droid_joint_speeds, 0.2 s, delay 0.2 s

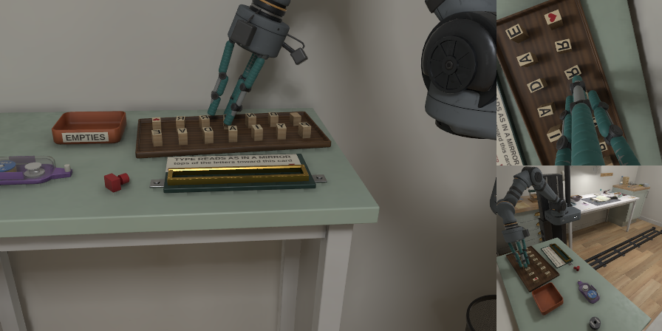R joints 34 33 37 92 16 51 -128, 460 -465 35, 38 -2 -92, 42 -89 19, 29. Torso joints 696. Camera 516 408 342, -11 -89 -43, -99 11 2

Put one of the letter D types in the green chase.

[-0.10, 0.02, -0.28, -0.04, -0.45, 0.33, 1.00, 0.80, 0.000]
